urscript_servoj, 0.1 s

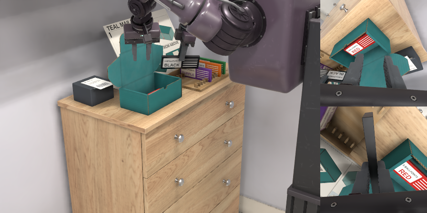R joints 108 52 -118 94 -64 -1 83, 574 -300 1100, 27 -1 -96, -71 67 -20, 12. L joints 129 30 -123 114 -46 10 132, 499 33 1200, 30 -29 -91, 70 71 0, 32. Torso joints 888. Base. Camera -451 1144 1647, 57 -72 -40, -79 -61 -2
servoj([1.8850, 0.9094, -2.0576, 1.6367, -1.1202, -0.0115, 1.4541]) # right
rq_move(227) # right
servoj([2.2540, 0.5245, -2.1389, 1.9976, -0.8021, 0.1696, 2.3038]) # left
rq_move(181) # left
set_torso([0.888])
set_base([0.000, 0.000, 0.0000])

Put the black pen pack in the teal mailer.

servoj([1.8774, 0.8466, -2.0481, 1.6855, -1.0705, -0.0472, 1.3414]) # right
rq_move(234) # right
servoj([2.2528, 0.5241, -2.1396, 1.9979, -0.8012, 0.1676, 2.3037]) # left
set_base([0.000, 0.000, -0.0003])
